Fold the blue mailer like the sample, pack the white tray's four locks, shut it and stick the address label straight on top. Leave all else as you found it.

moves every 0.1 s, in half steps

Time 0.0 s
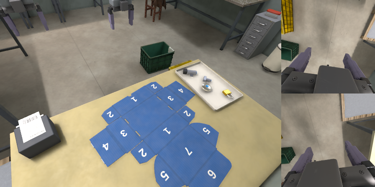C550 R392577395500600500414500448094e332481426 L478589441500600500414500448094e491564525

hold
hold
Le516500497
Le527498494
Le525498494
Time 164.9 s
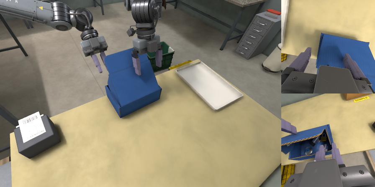C550 R465600368541564435414504449022e363536373 L512601370515596476416499446094e492566467

R460438551496494506500 L498508506
R479442545498494506522 L493514512
R510446533 L489522515
R541454521502498504540 L489528519
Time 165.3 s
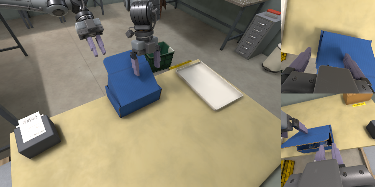C550 R464588377541565436416500446022e358538375 L510604372515596476416499446094e492567470

R566458506504500504540 L491532519
R556470500504502502540 L493534516
R530484498502500500540 L493532512
R506494496498500500530 L495526508
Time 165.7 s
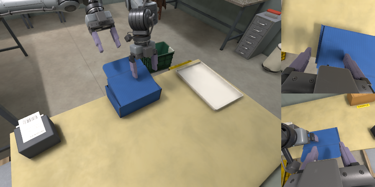C550 R473582377540567438416500446067e365552385 L508611375515596476416499446094e493569474

L496522506
L498516504
hold
L500498500
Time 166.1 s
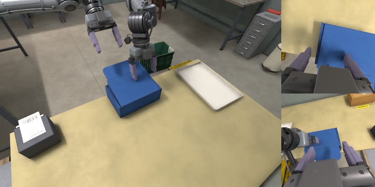C550 R473582377540567437416500446080e365551384 L508613376515596476416499446094e494570475

L502488498
L505476492
L507466486
L525466480494508506500
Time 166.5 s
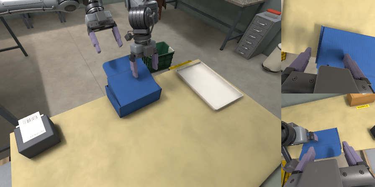C550 R473582377540567437416500446080e365551384 L509607373514596476415499447094e492569473

L556474472481522517500
L569492465477528520500
L561512452481522519500
L550528437487516515500
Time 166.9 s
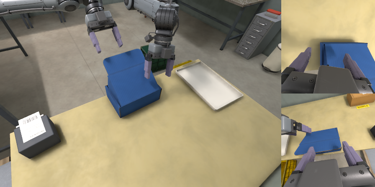C550 R473582377540567437416500446080e365551384 L523608364494592461409479464094e493565466

L543540429493510514500
L536554436493506508500
L527574454492502499500
R498502502 L520572475492500493500
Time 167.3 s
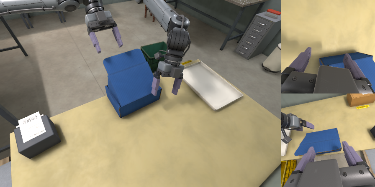C550 R473582377540567437416500446080e365551384 L530621352488589457408473470094e505553456

L511538491
L504510498
hold
hold
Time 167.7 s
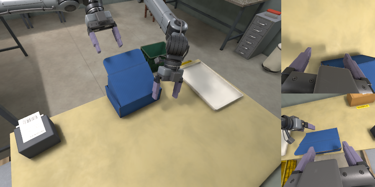C550 R473582377540567437416500446080e365551384 L530624351490589455408475470094e506552455

hold
R502514504496500498500 L497508508502500502500
R503528508492500493500 L495514516506502504500
R500534506490502493500 L493512516508502507500
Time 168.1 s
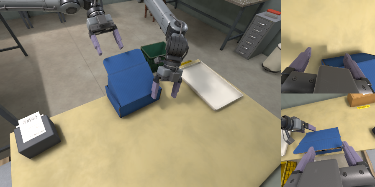C550 R473586378542563434415500447080e368544378 L530626353488590458408474470094e506552455

R498532504490502495500 L493506512508500507500
R502524500494500498500 L495504508
R502516494
R502512494
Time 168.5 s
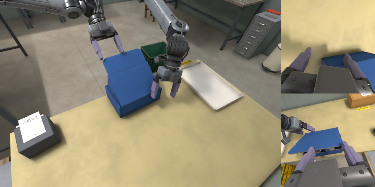C550 R474591378543559432415500447080e374534372 L529626354486591460409472469094e506551455

R502508494
R502512494
R502516494
R502522496
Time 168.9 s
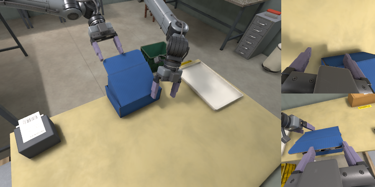C550 R473593378544560433416501446079e374533372 L529626354486591460409472468093e506551455

R500526500
R498532502498504500500
R500536502
R504540498496502502500
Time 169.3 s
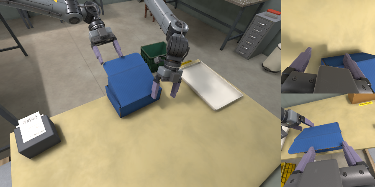C550 R472599381544559433416501446079e379531371 L530626354487590460410472467093e506551455

R508542497496502502500
R515542491496504500500
R521542483
R527538480
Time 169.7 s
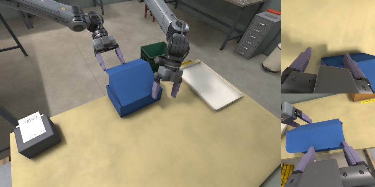C550 R475608379544558431416500446080e386530371 L530626354487591460410472467093e506551455

R523534486e525516514
R515520493e520504507
Re508502503
hold
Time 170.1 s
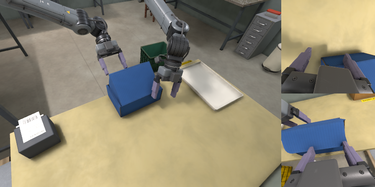C550 R477611377543558430415499448081e389532373 L530626354486591460409472468093e506551455

hold
R512512497504498500500
R521522491508498503500
R525518492515498509500
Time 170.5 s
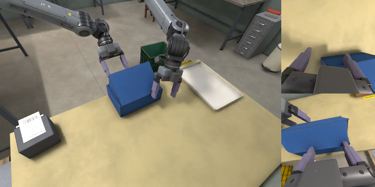C550 R479614376541561433415500447081e388535374 L530626354486591460409472468093e506551455

R523510490525498514500
R515508489529498518500
R509506489531498518500
R505506492533500520500e499574570
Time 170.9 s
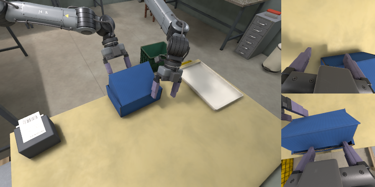C550 R483615374532579448415500447080e379552385 L529626354486591460409472468093e506551455

R498510494533500522500
R496512498535500522500
R494516500533500520500
R494518502529500518500
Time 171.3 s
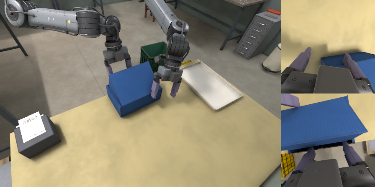C550 R482618374518594470415500447080e389564402 L529626354486591460409472469093e506551455

R494516502521500513500
R496516504513498509500
R498516502508500507500
R498512500504500502500 L500494498500502498500
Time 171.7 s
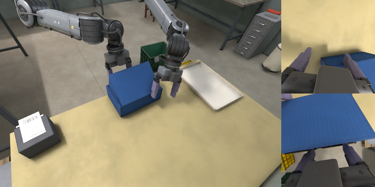C550 R482620374513597479415500447080e396564406 L529626354486591460409472469093e506551455

L507476492496504496500
R498508502 L504458502498502494500
L492450534507496492500
L478448557513490491500
